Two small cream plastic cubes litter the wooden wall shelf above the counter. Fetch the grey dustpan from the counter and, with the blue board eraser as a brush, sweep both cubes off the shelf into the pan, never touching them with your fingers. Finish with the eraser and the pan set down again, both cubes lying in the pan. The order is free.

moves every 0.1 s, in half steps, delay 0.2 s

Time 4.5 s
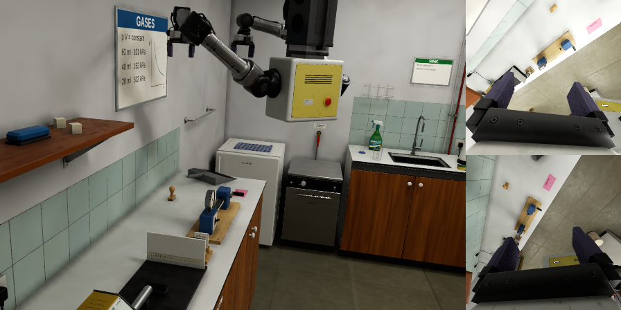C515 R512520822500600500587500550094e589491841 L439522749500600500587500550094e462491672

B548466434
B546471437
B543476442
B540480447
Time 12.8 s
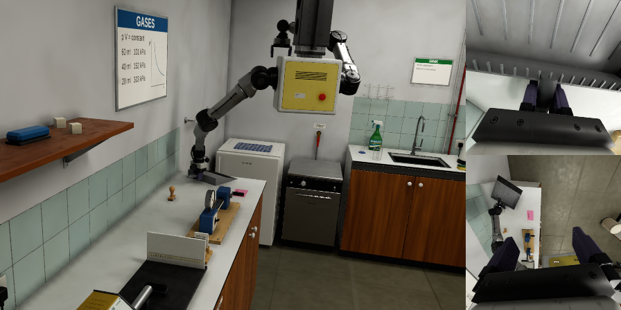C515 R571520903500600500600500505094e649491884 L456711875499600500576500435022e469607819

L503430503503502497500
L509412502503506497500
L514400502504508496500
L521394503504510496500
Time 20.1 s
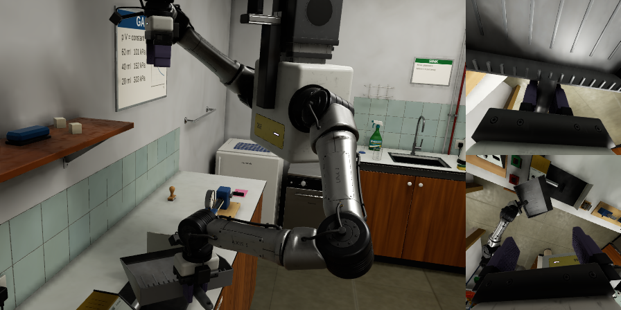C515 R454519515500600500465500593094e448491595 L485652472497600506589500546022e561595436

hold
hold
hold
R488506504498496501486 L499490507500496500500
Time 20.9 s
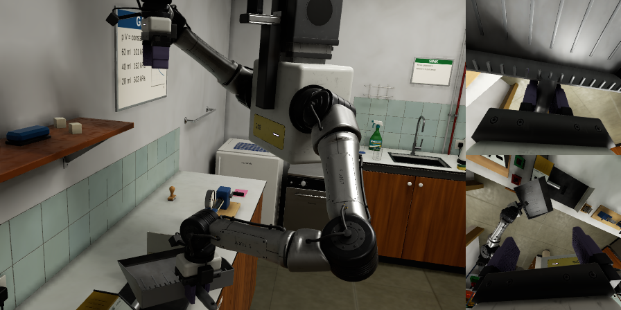C515 R452521514499600499461500592094e446492594 L486650472497600505587500550022e561595435

R416542534496476509500 L492422566500474500500
R410544535495474507500 L492418570502472499500
R408544536495474507500e471536547 L492416570501474497500e431498510
R408544536493474508500e476534547 L492416570501474497500e413474499
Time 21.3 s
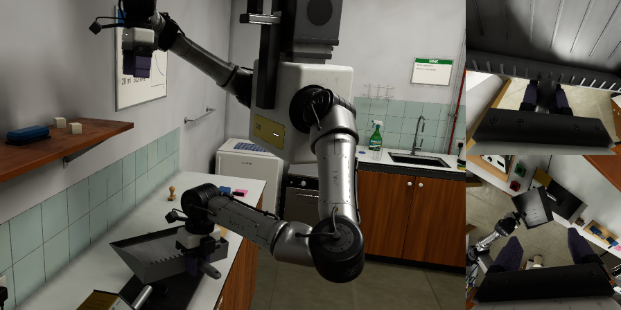C515 R437528520495600496448501586080e439499602 L485637483496600504577500563022e555598437

R408540536493474508500 L491416568499472498500e404456495
R408542536493474508500 L494418569502472499500e401448501
R408540536493476508500 L491418568502472499500e398440505
R408540536493476508500 L491418568502472499500e393430512
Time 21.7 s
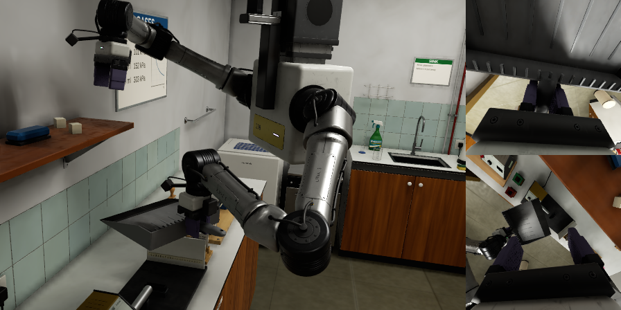C515 R418537527491599490433502574080e433507611 L484619498498600503563500578022e537594438

R408538536492474507500 L492416570501472497500e390416519
R408536536492474507500 L492416570501474497500e393402526
R406534537492474507500 L490416569502474499500e403392530
R408534536492474507500 L482420567502474499500e411380537
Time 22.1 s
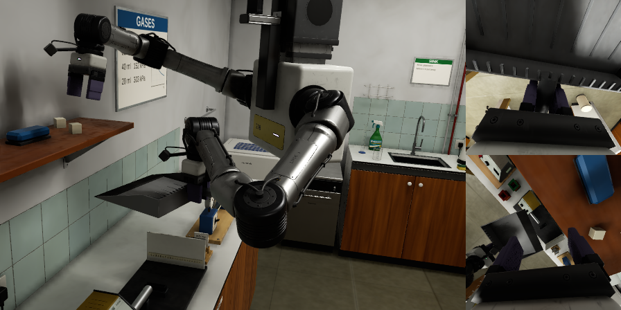C515 R398546535489598483420501560080e430515619 L482602512499600501545499589022e515580440

R408534536489474506500 L471428564502476499500e425378538
R410532535489476506500 L460440551500480500500e443388538
R413532536492478507500 L451452540501486502500e461414533
R431538528494480506500 L447466529503492501500
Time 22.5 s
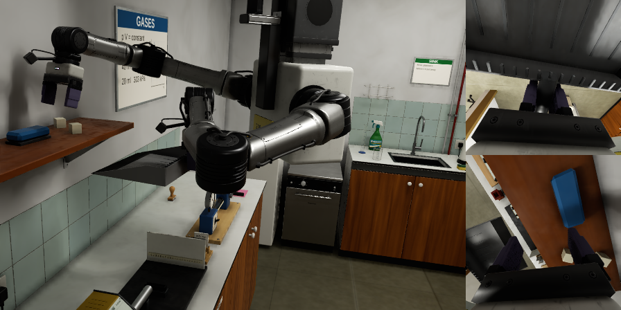C515 R379553543489596474410501543080e427523622 L479585526500600500528500596022e496556448

R450538518495484503500 L443474521501494502500
R474538507496492502500 L451484515501496502500
R489532501 L464488508
R498518501 L481494503
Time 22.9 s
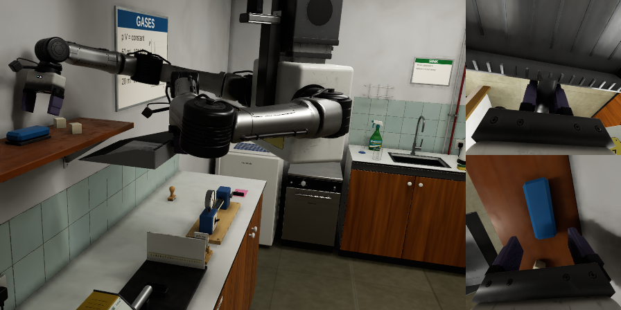C515 R364560549490594468405500531080e426530620 L469578532501600501521499598022e488544454

R500506500500500500500 L494498501
hold
hold
R506506494500498500495
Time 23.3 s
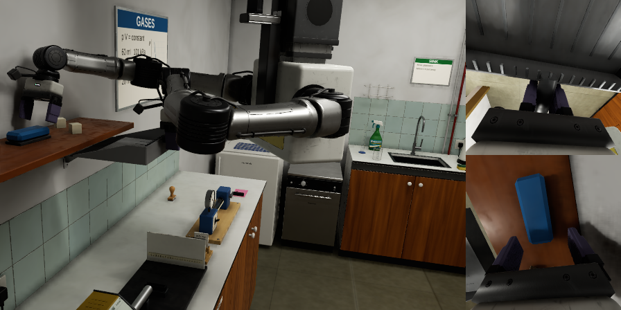C515 R362565549490594467404500529080e426532620 L463576534501600501520499598022e487543456

R511516492
R511530492
R507538496 L500500500499500503500
R502538499
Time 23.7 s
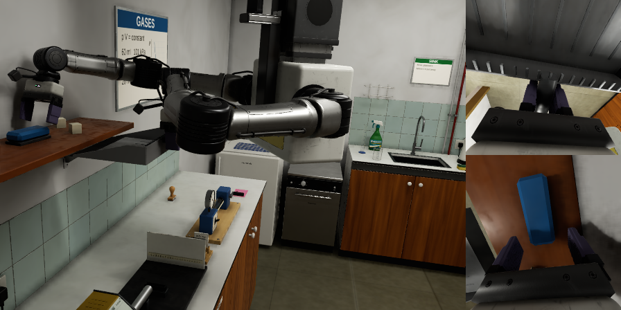C515 R363567548491594467404500528080e426533620 L463576534500600501520499598022e487543456

R500528500500500500495
R498514501
hold
R500500500
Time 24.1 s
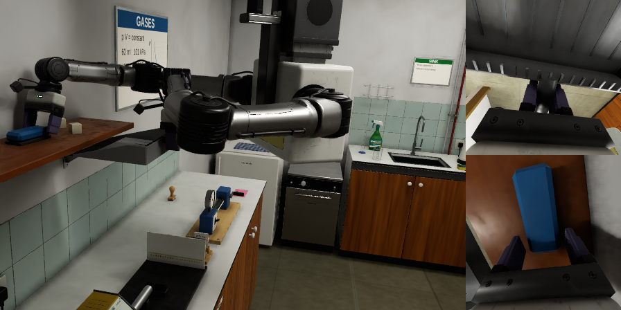C515 R364574548491594467404500528070e425537621 L463576534500600500520500598022e487543457

R500500500500500500495
hold
R500500500500500500495
hold
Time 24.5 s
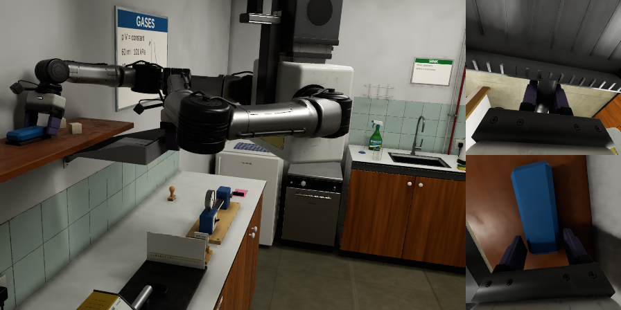C515 R364574548491594467404500528065e425537621 L463576534500600500520500598022e487543457

R500500500500500500495
hold
R500500500500500500495
hold
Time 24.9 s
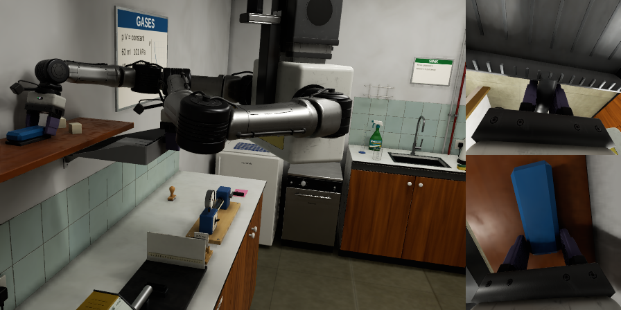C515 R364575548491594467404500528055e425537621 L463576534500600500520500598022e487543457

R500500500500500500495
hold
hold
hold
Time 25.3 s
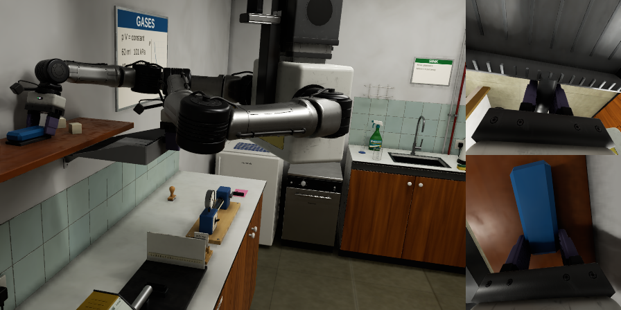C515 R364575548491594467404500528050e425537621 L463576534500600500520500598022e487543457

R500486500 L492498507
R500468500 L487496514
R501446502500502500500e504468500 L484496517
R503436505500504500500e503464501 L485496515
R509444513500510500500e505464518 L490498510
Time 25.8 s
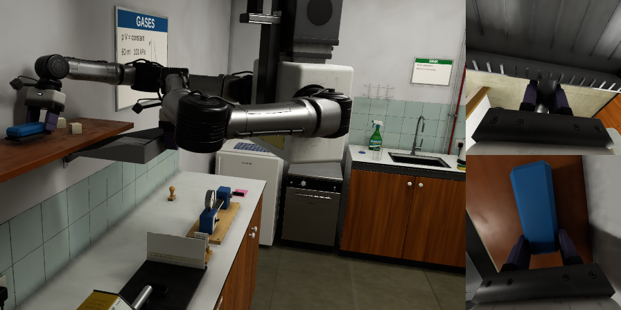C515 R364570548491594467404500528049e425536621 L462576536500600500520500598022e486543458

R516462521502518499500e504474532
R523484531503528496500
R528492535501534497500
R532500542501536497500
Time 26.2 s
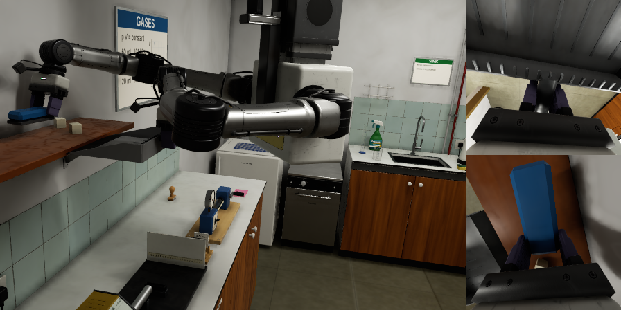C515 R367560551488594469407500538049e426529624 L460576538500600500520500598022e484543460

R534500543503538496500
R534500543503538496500 L500498500
R535500545503538496500
R534500545503538496500
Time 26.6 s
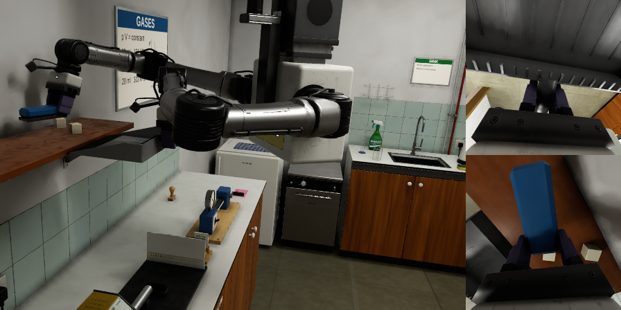C515 R373560560482595475421501561049e428528637 L460576537500600501520500598022e484543460

R534498545503540496500e515484544
R535500545502540495500
R535500545502538495500
R534500545503538496500
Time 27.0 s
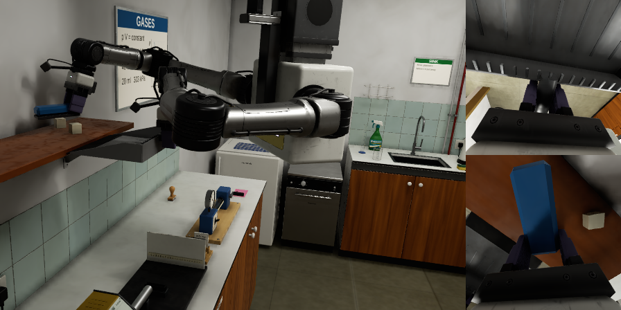C515 R381560569478596482442502581049e430526647 L460576537500600501520500598022e484543460

R534500545503540496500
R535500545503540496500
R534500543503538496500
R533500539503534496500
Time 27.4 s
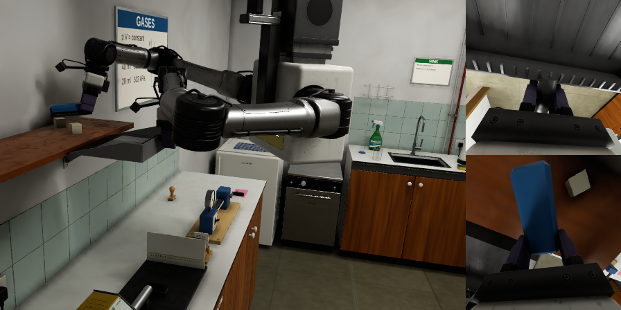C515 R388560579476597490467502595049e434524656 L460576537500600501520500598022e484543460

R527500533503530496500e513492525
R520500525502522499500
R513498516502514499500
R507500508
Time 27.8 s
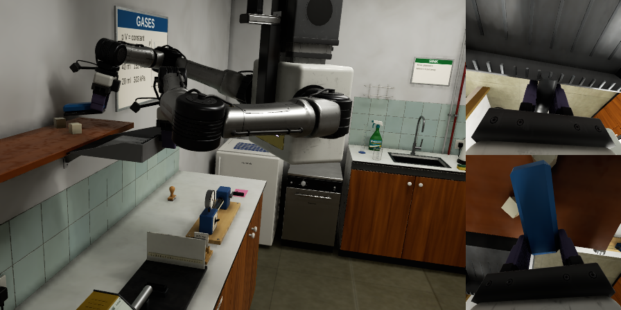C515 R395560587477597497491500600049e437523662 L460576537500600500520500598022e484543460

R501500502500502500500
hold
hold
R499512498
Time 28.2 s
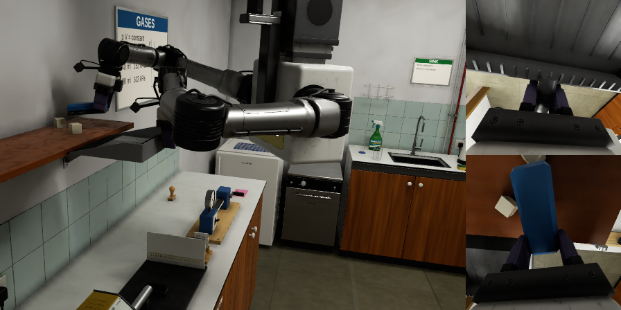C515 R396560588477597499495500600049e438523664 L460576537500600500520500598022e484543460

R500526496
R501542493499500498500
R500546491
R499536489500496500500
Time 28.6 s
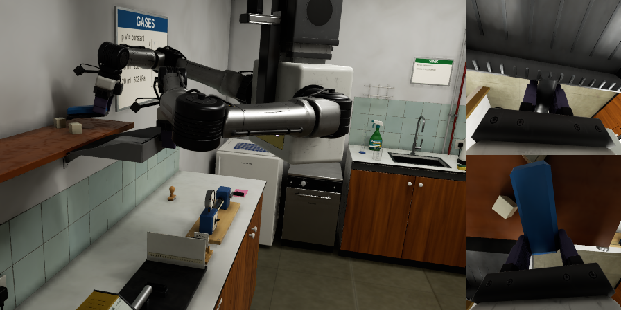C515 R396564588477597499495500600049e437524664 L460576537500600500520500598022e484543460

R499520489500492500500
R499506485500484500500
R498502479500478500500
R500500470500470500500
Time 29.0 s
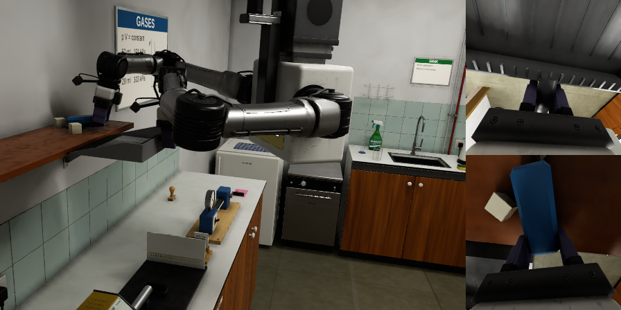C515 R396571586478598498491500600049e436528663 L460576537500600500520500598022e484543460

R502500465500464500500e492494481
R506500460500462500500
R508500459500462500500
R514500458498462501500
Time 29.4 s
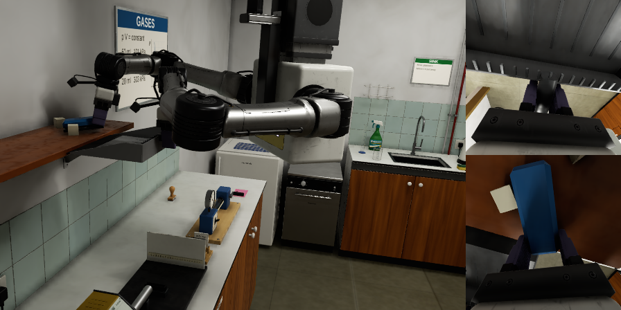C515 R396571579479598493469500595049e435528659 L460576537500600500520500598022e484543460

R516498457498462501500
R520498457500462500500
R525500457500462500500
R529500457500464500500
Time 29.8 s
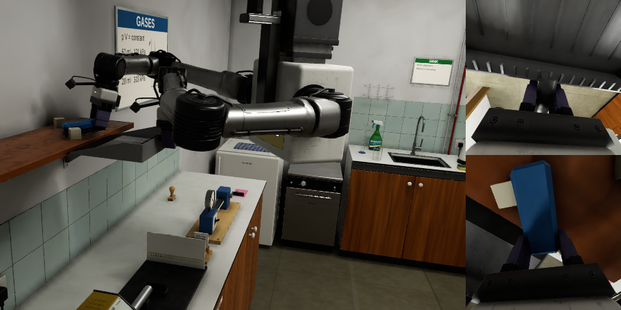C515 R399571570482597487444501583049e433528655 L460576537500600500520500598022e484543460

R535500456500464500500e493494474
R542500455500462500500
R545498457500462500500
R549500460500468500500
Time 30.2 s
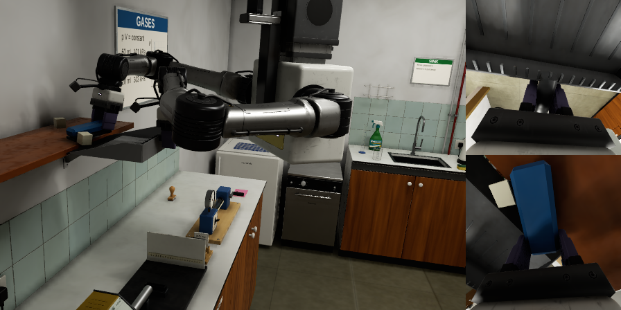C515 R404571562485598483426500567049e431528649 L460576537500600500520500598022e484543460

R547500465500472500500 L498498501500500504500
R537500476497478499500
R525498484497486499500
R513498491500494500500
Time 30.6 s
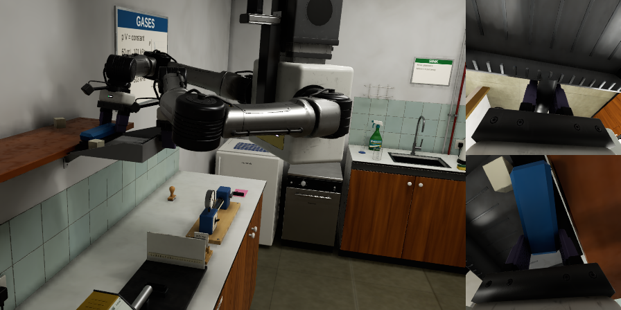C515 R415571553490598480411500545049e429528644 L460576537500600500520500598022e484543460

hold
R500500500
hold
hold
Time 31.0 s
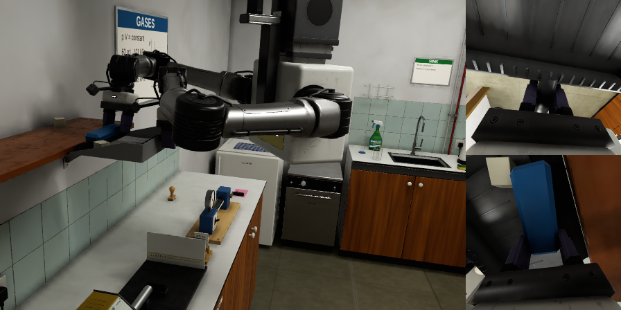C515 R418571551491597479409501541049e429528642 L460576538500600501520500598022e484543460

hold
R488492502
R475482504
R472468506
R478458505
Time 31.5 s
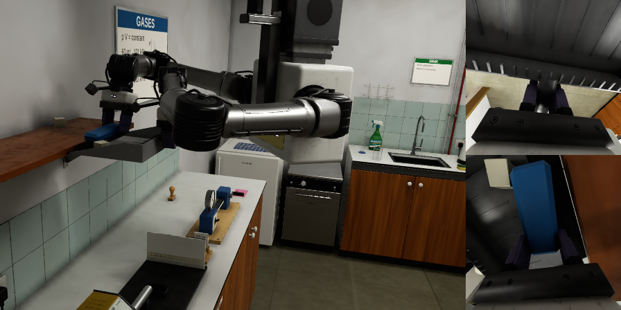C515 R416570552491597479409501541049e429528642 L460576538500600500520500598022e484543460

R482462510501506502500e506478506
R485476515500512500500e506484511 L499498498
R482490526498520501500e508490523 L504498491
R478498535498526501500 L508498482
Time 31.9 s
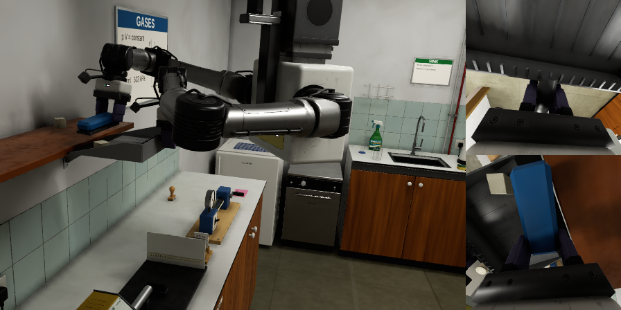C515 R412562554490597480410500544049e430525643 L460576537500600500520500598022e484543460

R473500542499532503500 L510498467
R469498548501536502500 L508498455
R467498552501538502500 L498498437
R467500552498538501500 L491498428498500501500
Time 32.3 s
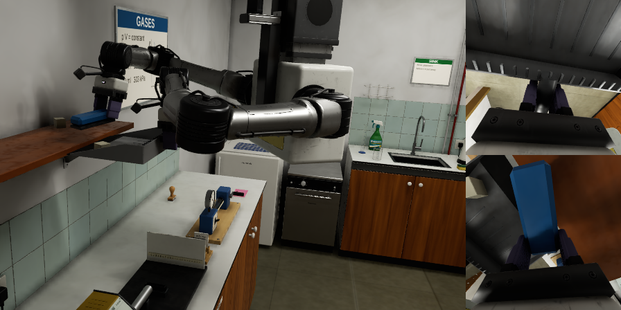C515 R407562561485597481421500561049e431523648 L462576532500600501520499598022e487543457

R466500550498540501500 L487498425
R469500551501540502500 L486498428498498501500
R469498551501538502500 L486498440
R469500551499538503500e512498527 L484498454
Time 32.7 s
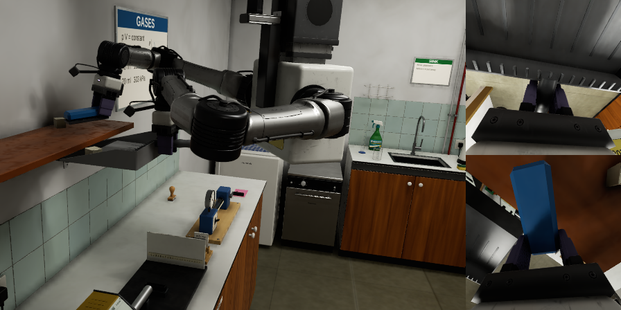C515 R400561572480597486441500581049e434524656 L460576518500600500520500598022e495544447

R468500551499538503500e513492525 L483498468
R467498552499538503500e511496521 L483498477
R467498552499538503500 L483498484
R469500551498540501500 L483498489
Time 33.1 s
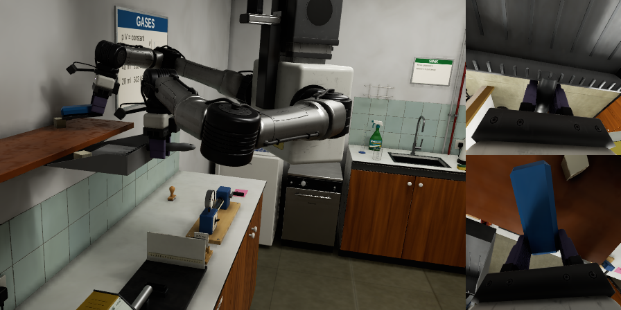C515 R393561583475597492466499594049e436524661 L457576509501600500519500598022e501544442

R469500551500540500500
R469500551501538502500 L496498497
R473500546499534503500
R476500540499530503500 L500498500499500503500
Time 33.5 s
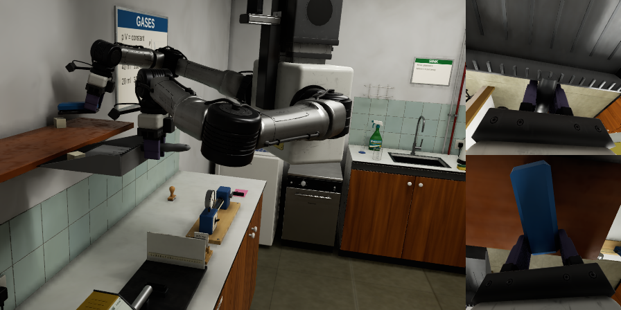C515 R386561594474596499495500600049e438525665 L454576507501600500519500598022e501544441

R483498527501522502500 L498498501
R488500520500514500500
R494500510500506500500
hold
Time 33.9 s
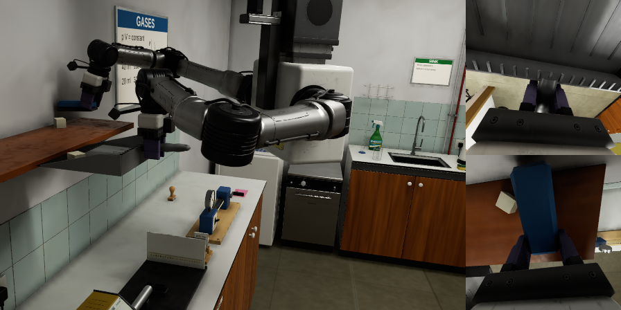C515 R382561602473596504514500599049e439525668 L454576507500600499519501598022e501544441

hold
R500512496 L500498504
R501526493e499500498 L501498511
R501542488e495508496 L500498513502502504500
R500546487e491516491 L499498512
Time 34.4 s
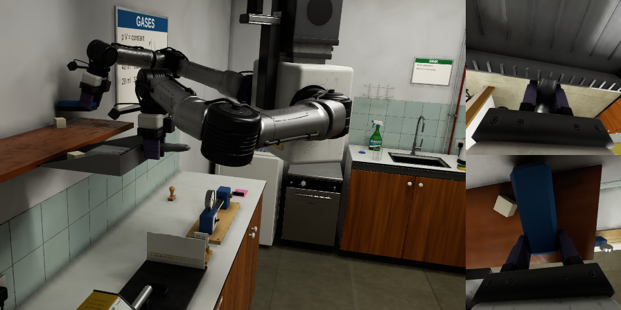C515 R381562602473596504516500599049e439526668 L454576507500600499519501598022e501544442

R498538479e491512487 L499500507
R497520470
R494504455
R490500444499498498500 L499496498
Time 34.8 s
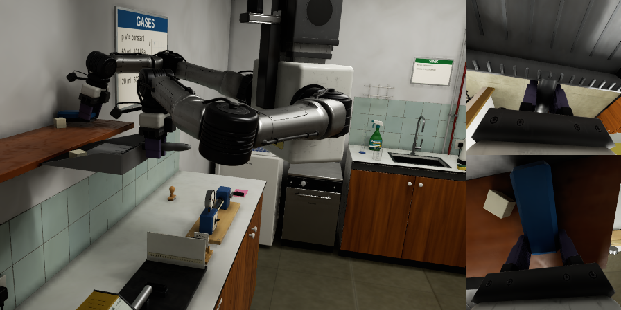C515 R381571599473596505516500599049e438528666 L454576509500600500520500598022e500544443

R487498439499492498500
R487498439499486498500
R488498440499478498500
R487498439499470498500
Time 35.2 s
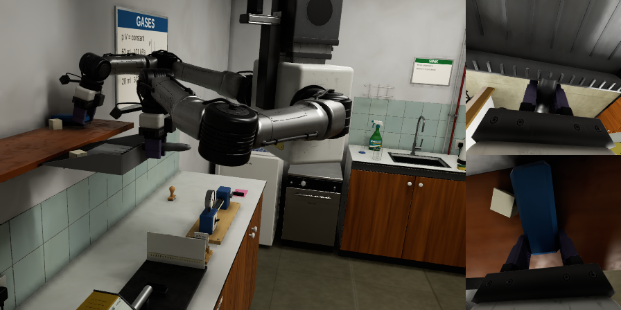C515 R379572588474596504513500599049e434528657 L454576509500600500520500598022e500544443

R490496439499466498500
R491498441501464497500
R492498443502462499500e490496456
R495498444500460500500e492496459
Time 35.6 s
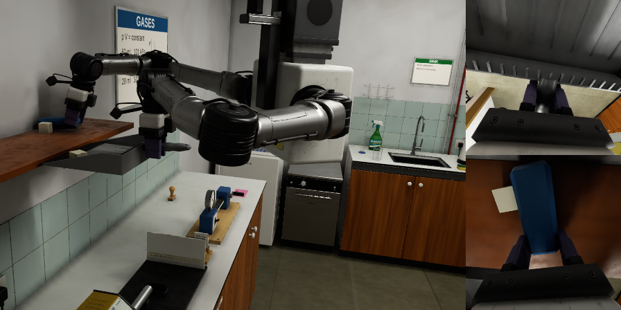C515 R377571577475597499497500600049e430528647 L454576509500600500520500598022e500544443

R499496448500462500500
R501498452499462498500
R503496451499462498500
R506498451502462499500
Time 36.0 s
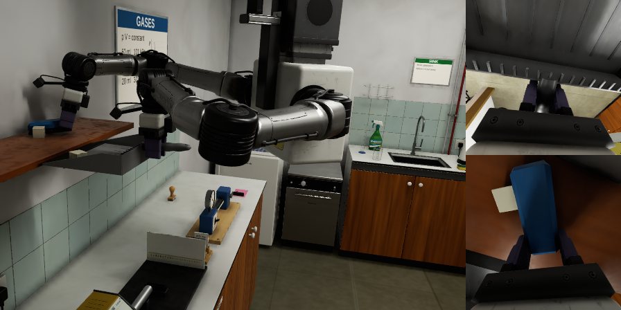C515 R376571564478597492466500594049e428528638 L454576509500600500520500598022e500544443

R508500452502462499500
R509500454500462500500
R514500454498462501500
R516500455500462500500e498496467
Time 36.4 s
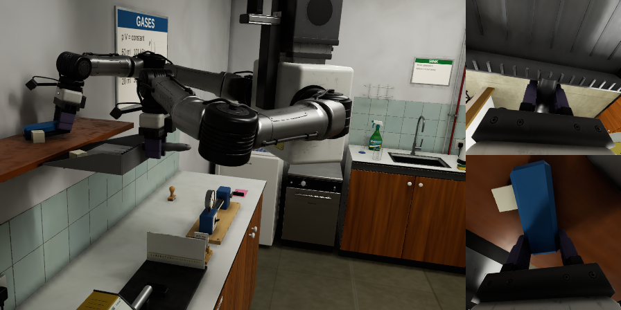C515 R377571554482597487441500581049e427529630 L454576509500600500520500598022e500544443

R520500453500462500500e498498467
R522498452500462500500
R529500453500462500500
R533500452500462500500
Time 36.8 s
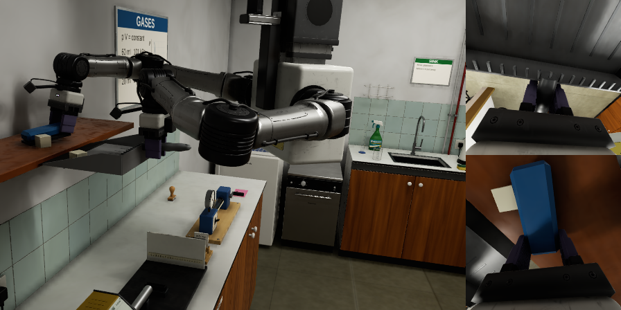C515 R381571544486597482421500561049e426530624 L454576509500600500520500598022e500544443

R539498454498464501500
R542498457500468500500
R547500465500472500500
R552500474500476500500e501494493
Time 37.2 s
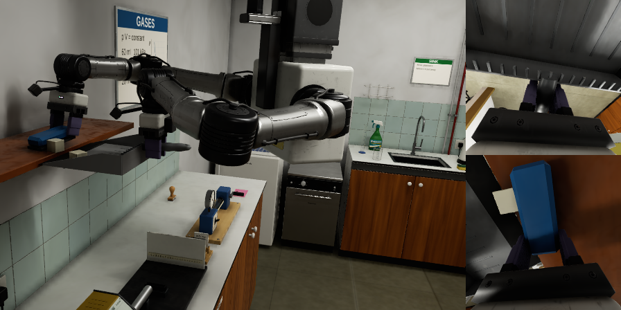C515 R387571534492597479407500537049e426531617 L454576509500600500520500598022e500544443

R554500482500486500500
R556500486500494500500
R549500490499498498500
R535498493
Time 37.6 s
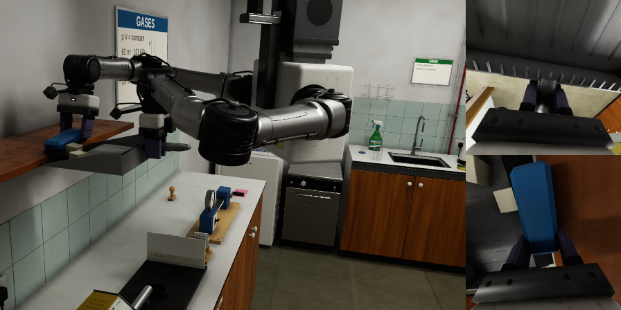C515 R398571528495597478402500521049e426530615 L454576509500600500520500598022e500544443

R519498497
hold
hold
hold
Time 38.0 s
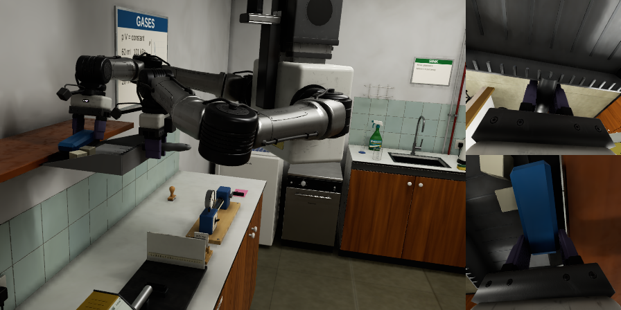C515 R406571526496597478402500520049e426530616 L454576509500600500520500598022e500544443

hold
R488492502
R474486507
R460484519496506502500
R451490536495516503500 L500498500
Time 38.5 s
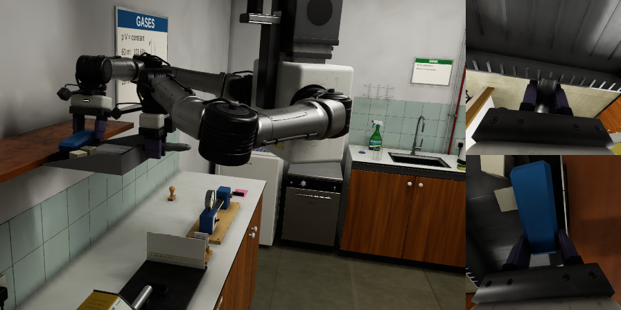C515 R405570526496597478402500520049e426530616 L454576509500600500520500598022e500544443

R443498551493524504500e500498546 L509500500500500504500
R440506562491530505500 L520504496501500506500
R440510566489534506500 L535508493501500511500
R445514562491532505500 L543510491501500511500
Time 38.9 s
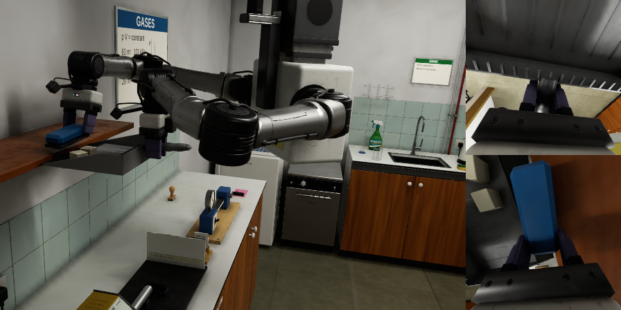C515 R396568533492597475405500530049e426530622 L455576509500600500520500598022e500544442

R454514550493526504500 L539510492501500511500
R465514537495518503500 L528506494
R476518522496510502500 L514502497
R483520511
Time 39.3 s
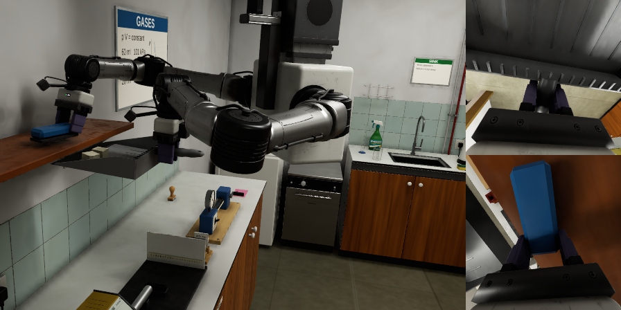C515 R384571546483594472414499550049e427532633 L463578508494600501520500598022e506546437

R492512502500502500500
R497504499
hold
hold
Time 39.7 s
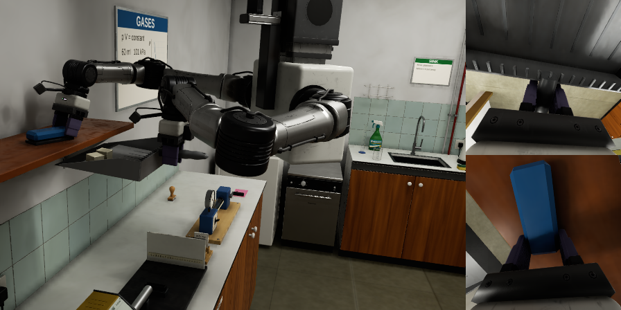C515 R380574549481594471416500555049e427535635 L465579507494600501520500598022e508547436

R500500500500500500525 L507506496
R500500500499500498500 L517518489
L532536478500500504500
L542548473
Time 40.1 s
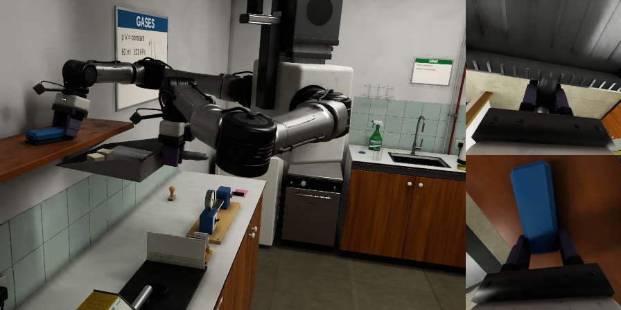C515 R380574549481594472416500555049e427535635 L465579507493600501520500598022e508547436

L555562468501500502500e565526465
L561570462
L567572459
R501498502 L567574459
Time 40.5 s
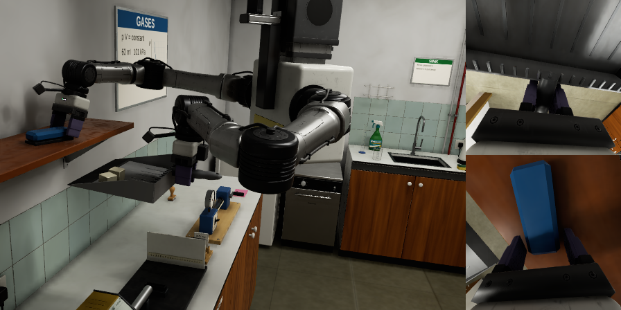C515 R380574549482594471416501555072e427535635 L476592501493600502520500598022e518552430

R500488500 L565574456499496503500
R500474500e503482501 L560574452499490503500
R504456503e504472503 L555572445501482502500
R507440510500500500520e506470511 L550570441501474502500
